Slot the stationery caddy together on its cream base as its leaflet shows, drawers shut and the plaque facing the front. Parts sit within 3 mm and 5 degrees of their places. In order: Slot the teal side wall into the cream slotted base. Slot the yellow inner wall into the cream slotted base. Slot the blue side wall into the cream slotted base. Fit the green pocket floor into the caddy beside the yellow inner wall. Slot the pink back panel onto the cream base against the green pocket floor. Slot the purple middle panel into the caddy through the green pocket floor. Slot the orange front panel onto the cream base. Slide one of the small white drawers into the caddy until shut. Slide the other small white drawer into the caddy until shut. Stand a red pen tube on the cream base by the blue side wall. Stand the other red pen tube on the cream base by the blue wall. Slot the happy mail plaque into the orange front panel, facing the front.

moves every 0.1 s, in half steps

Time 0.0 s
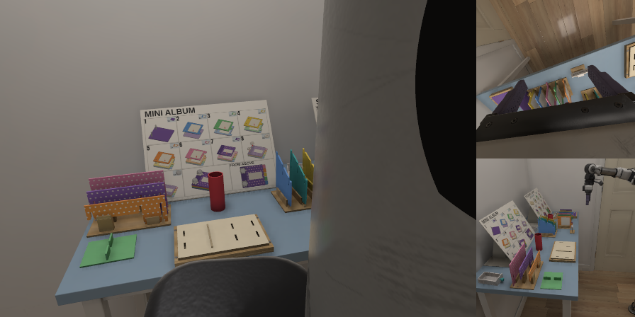C519 R582558392501600499400500493110e630514317

R500500500500500500460
R496502508500510500460
R487506521500528500460
R475510538500550500500
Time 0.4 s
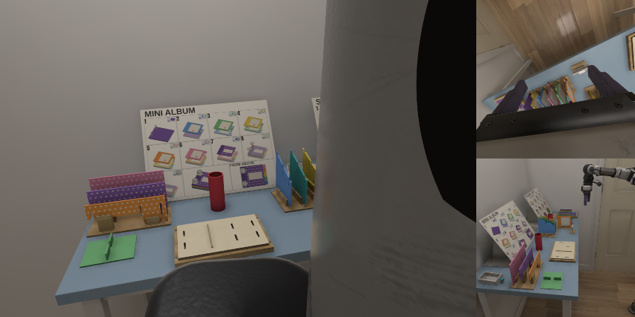C519 R580559395500600499400501508104e629513319

R466514557500570500500
R460518565500582500460
R457518569503588501460
R456518570503590501460
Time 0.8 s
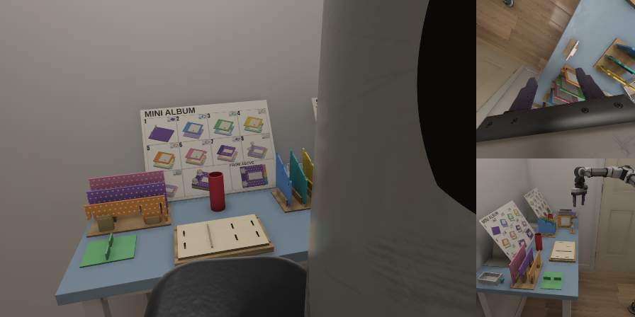C519 R571562409500600499424501565064e623509333

R456518570501590502460
R456518570500590500469
R457518572502590499500
R457518572503590501500
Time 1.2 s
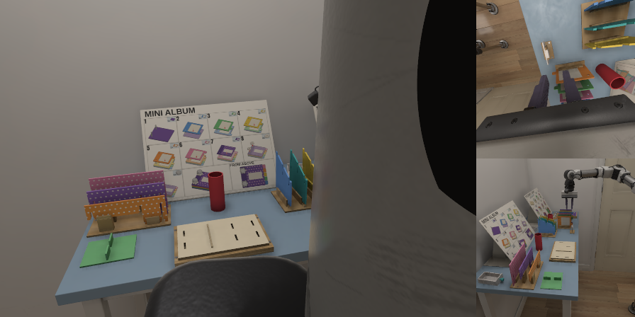C519 R562567424501600499482501598026e612506348

R456518570501590502500
R456518570501590502500
R456518570503590501500
R457518569501590502500
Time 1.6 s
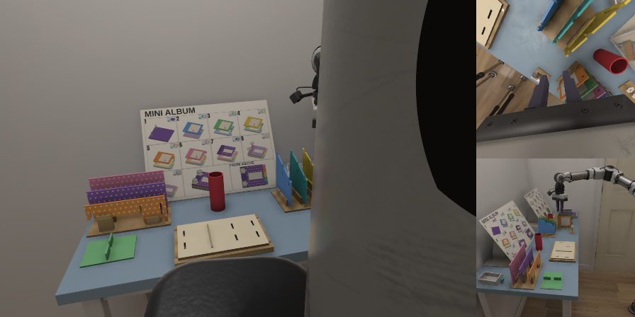C519 R552571439500600499548500588026e600507361

R456518570501590502500
R457518569500590500500
R458518567500586500500
R466514554501570502500
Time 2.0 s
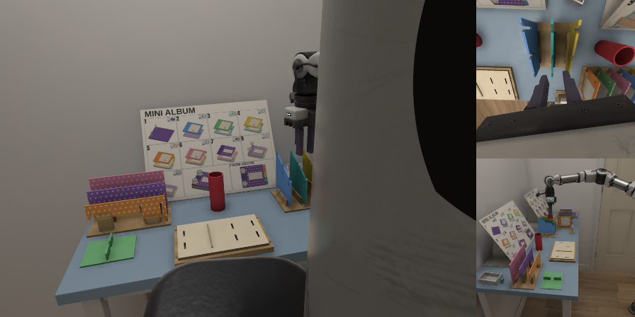C519 R543574454500600499591500541026e584511372

R476510540503550501500
R487506523502528499500
hold
R500500500500502500500
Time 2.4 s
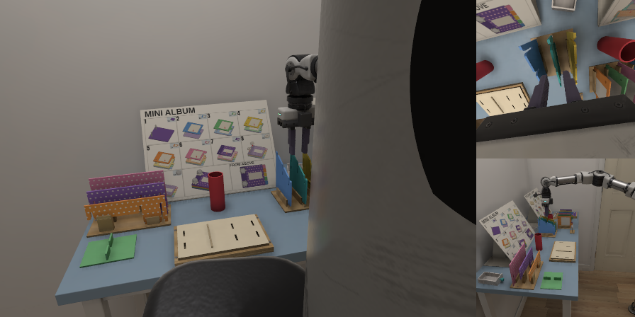C519 R540576458500600500597500524026e577513376

hold
R500500500
R500514500
R502536499500502500500
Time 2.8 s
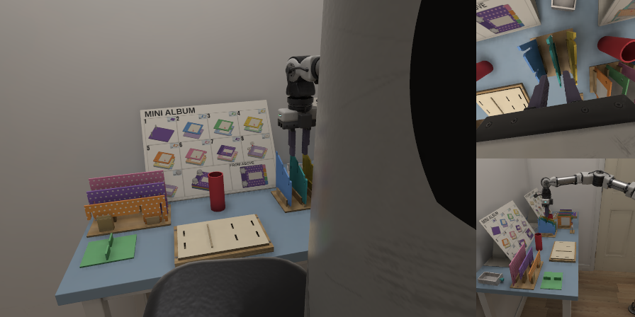C519 R540578458500600500597500523026e577513376

R503558498
R501572497
R500568500
R500554500
